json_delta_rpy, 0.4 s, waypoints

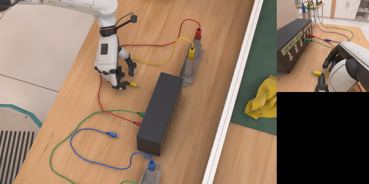R 698 124 821, 49 -18 -85, -37 -93 -1, 12, tips 24 43 154, 25 91 156, 9 62 105, -14 58 93, -31 56 84. Base. Camera 803 -784 2305, -4 50 -86, 100 4 -2

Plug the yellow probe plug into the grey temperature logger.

{"arm": {"position": {"x": 4.3, "y": -5.8, "z": -8.0}, "thumb": {"thumb_x": -0.3, "thumb_y": 0.1, "thumb_z": 0.0}, "index": {"index_x": -0.6, "index_y": 0.3, "index_z": -0.3}, "middle": {"middle_x": 0.0, "middle_y": -0.3, "middle_z": -0.6}, "ring": {"ring_x": -0.1, "ring_y": 0.1, "ring_z": -0.2}, "little": {"little_x": 0.6, "little_y": -0.1, "little_z": -0.3}}, "base": {"forward": 0.0, "left": -0.3, "turn_left": 0.0}}
